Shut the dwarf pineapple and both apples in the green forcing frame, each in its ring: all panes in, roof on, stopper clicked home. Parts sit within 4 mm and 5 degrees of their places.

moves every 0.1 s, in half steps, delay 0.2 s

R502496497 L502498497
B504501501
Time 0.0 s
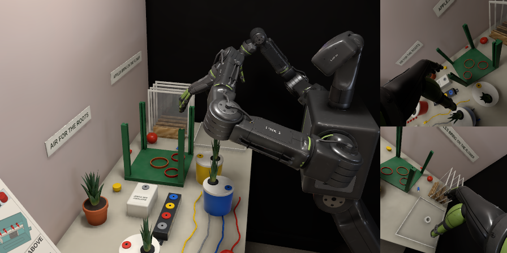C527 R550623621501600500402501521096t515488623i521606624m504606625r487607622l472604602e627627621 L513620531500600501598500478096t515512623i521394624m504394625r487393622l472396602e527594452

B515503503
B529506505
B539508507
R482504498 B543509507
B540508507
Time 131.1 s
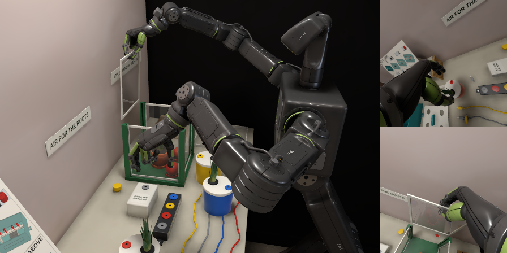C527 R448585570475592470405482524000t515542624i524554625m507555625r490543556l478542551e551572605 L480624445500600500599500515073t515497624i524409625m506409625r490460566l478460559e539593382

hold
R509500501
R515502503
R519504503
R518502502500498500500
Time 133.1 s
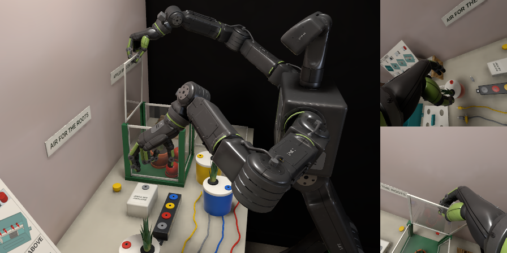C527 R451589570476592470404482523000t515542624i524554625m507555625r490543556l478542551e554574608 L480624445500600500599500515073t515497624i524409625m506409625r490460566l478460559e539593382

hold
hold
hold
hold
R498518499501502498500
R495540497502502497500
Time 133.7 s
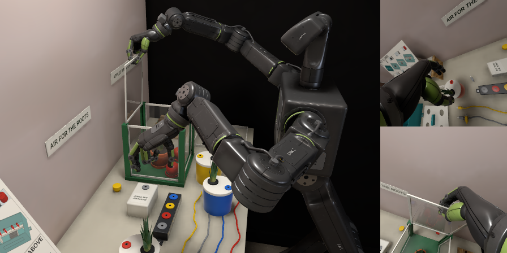C527 R451590570476592470404482523000t515542624i524554625m507555625r490543556l478542551e554575609 L480624445500600500599500515073t515497624i524409625m506409625r490460566l478460559e539593382

R493556496501500496500e490518501
R495564497e494520506
R498580499499500497500e498528511
R503594499e498534513
R504602501
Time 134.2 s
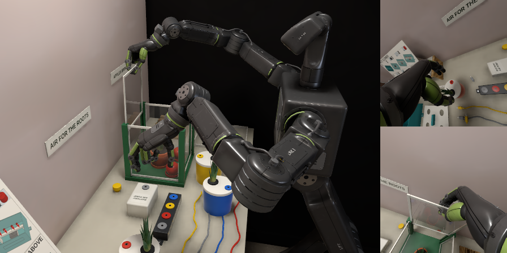C527 R449601569478593470404485524000t515542624i524554625m507555625r490543556l478542551e552578609 L480624445500600500599500515073t515497624i524409625m506409625r490460566l478460559e539593382

R504602501
R504604501
R506600499e494538506
R506582499
R506560499
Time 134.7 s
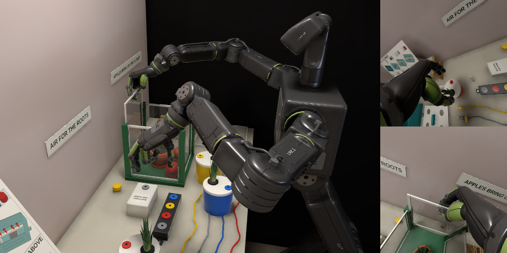C527 R449629570479593470404486524000t516542624i525554625m507555625r490543556l478542551e552589613 L480624445500600500599500515073t515497624i524409625m506409625r490460566l478460559e539593382

R506540499
R506526499
R506518499
R506516499
R506508499t508543472i493474485m497475483
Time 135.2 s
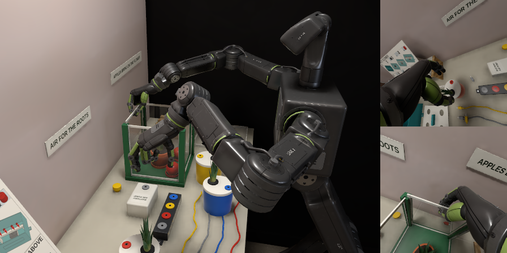C527 R449645570479593470404486524000t516542624i525554625m507555625r490543556l478542551e551595614 L480624445500600500599500515073t515497624i524409625m506409625r490460566l478460559e539593381

hold
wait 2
Rt504524489i497486494m499487493
R504494501t501500500i501500500m500499500
Rt500498500i500502500m499502500
Rt499496500i500504500m499504500
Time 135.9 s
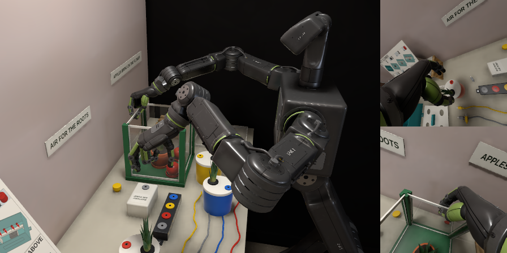C527 R449648570479593470404486524000t516542624i524554625m507555626r490543556l478542551e551597614 L480624445500600500599500515073t515497624i524409625m506409625r490460566l478460559e539593382

Rt499489499i499509499m500509499r500499502l500499501
Rt499486499i499514499m499513498r500497503l500500503
Rt500489500i499509500m499508500r500498506l500499504
Rt500495500i500502500m499502500r500499504l501497504
Rl501498505
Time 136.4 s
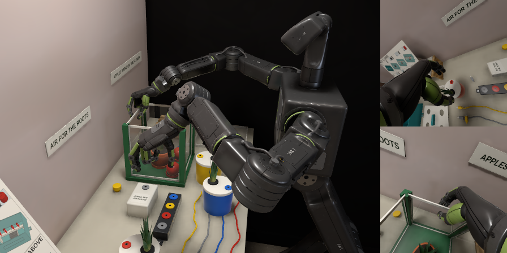C527 R450647569479593470404486524017t515532624i524564625m507564625r490542558l478541552e551596614 L480624445500600500599500515073t515497624i524409625m506409625r490460566l478460559e539593382

Ri500498500r500500502
Rr500500502
Rr500500502l500500502
Rr500500502
Rr500500502
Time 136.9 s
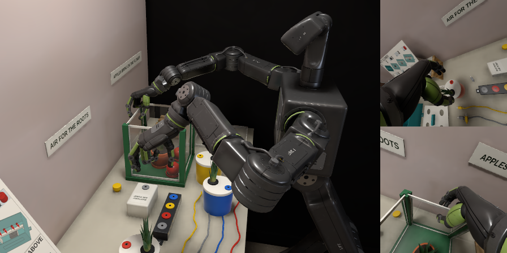C527 R450647569479593470404486524025t515527624i524566625m506567625r490540564l478539559e551596614 L480624445500600500599500515073t515497624i524409625m506409625r490460566l478460559e539593382

R503494499r500500502
R503476499l501500500
R505456503
R518444517e516470508
R535444530503500499500
R556456549505500496500
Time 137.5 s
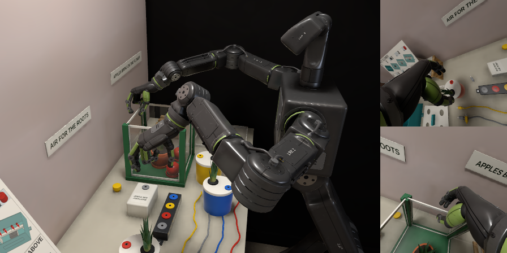C527 R450641570479593470404486524025t515527624i524566625m506567625r490540566l479539560e552595614 L480625445500600500599500515073t515497624i524409625m506409625r490460566l478460559e539593382

R572472565504502493500t500493500i500507500m500507500
R582486571507502493500t500485500i500515500m500515500
R585494571510500492500
R585502568510500492500
R585508564510500492500e578508530
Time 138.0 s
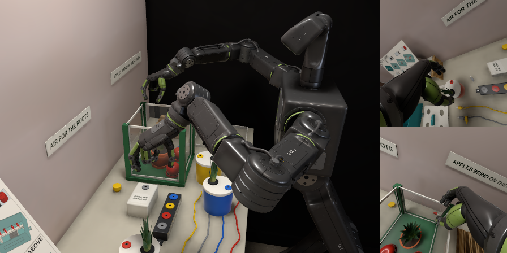C527 R467633586482595476404488524043t515518624i524576625m506576625r490540566l479539560e567590624 L480624445500600500599500515073t515497624i524409625m506409625r490460566l478460559e539593382

R586518559512500493500
R585528556512498493500
R583538555512498493500
R582546554512498493500
R581552551510498492500
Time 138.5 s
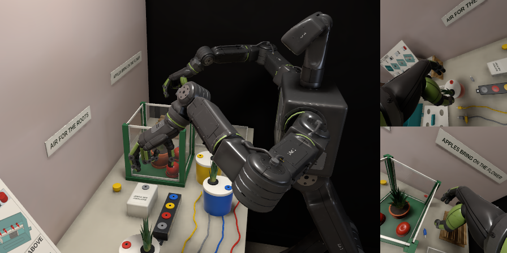C527 R490638603488598485403492523054t515512624i524581625m506581625r490540566l479539560e590595632 L480624445500600500599500515073t515497624i524409625m506409625r490460566l478460559e539593382

R578554549509498494500
R579556547508498496500
R579556547506498494500
R577556546506498494500
R577558546505500496500
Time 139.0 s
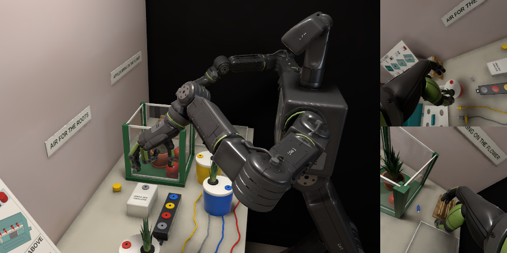C527 R512653617493600493402495520054t515512624i524581625m506581625r490540566l479539560e612605634 L480624445500600500599500515073t515497624i524409625m506409625r490460566l478460559e539593382

R577560546505500496500
R578558545505498496500e570526474
R578560545503498495500
R576560541502498497500
R571560535502498497500
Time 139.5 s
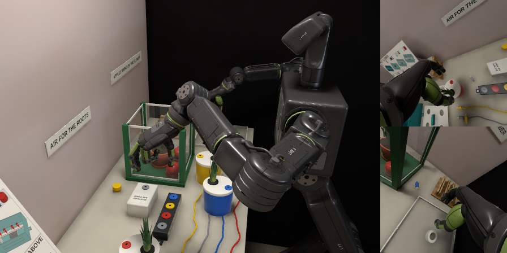C527 R533670630497600498402498519054t515512624i524581625m506581625r490540566l479539560e632612629 L480624445500600500599500515073t515497624i524409625m506409625r490460566l478460559e539593382

R562556529504498498500
R543546521e523504487
R527534513501500498500e509504494
R511516505501500498500e501504498
hold
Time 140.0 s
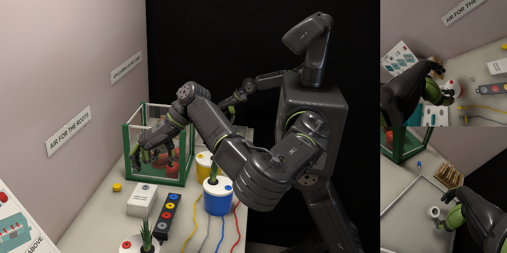C527 R549685638499600499402499517054t515512624i524581625m506581625r490540566l479539560e644614623 L481624445500600500599500515073t515497624i524409625m506409625r490460566l478460559e539593382

hold
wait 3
R501498498
R499498497
R499498494
hold
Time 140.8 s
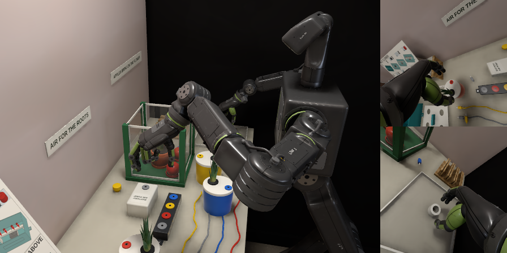C527 R549686639500600500402500517054t515512624i524581625m506581625r490540566l479539560e644614623 L480624445500600500599500515073t515497624i524409625m506409625r490460566l478460559e539593382

R501498498
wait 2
R494512494
R488528489
R488534492
R495534497e476484515
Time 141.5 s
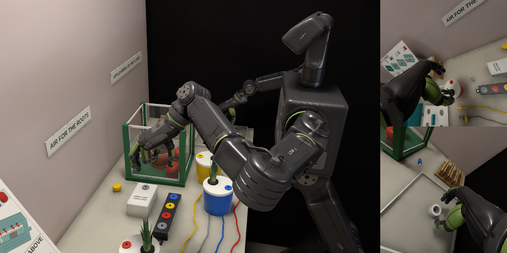C527 R549688638500600500402500518054t515512624i524581625m506581625r490540566l479539560e643614623 L480624445500600500599500515073t515497624i524409625m506409625r490460566l478460559e539593382

R499530497e480482513
R502522497e482490509
R501510498
hold
R501498498
